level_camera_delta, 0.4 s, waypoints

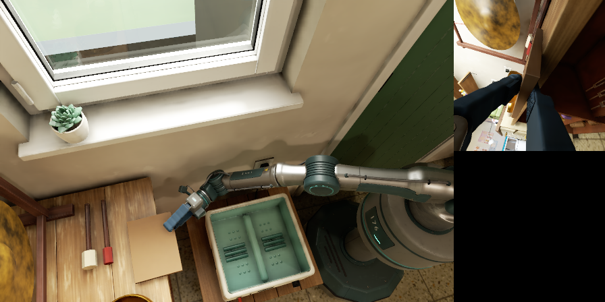R -139 1094 271, -70 0 -71, 0 100 0, 15. Camera 1096, 5 88 47, 100 -6 0

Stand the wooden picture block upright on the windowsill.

R500395500500500500485
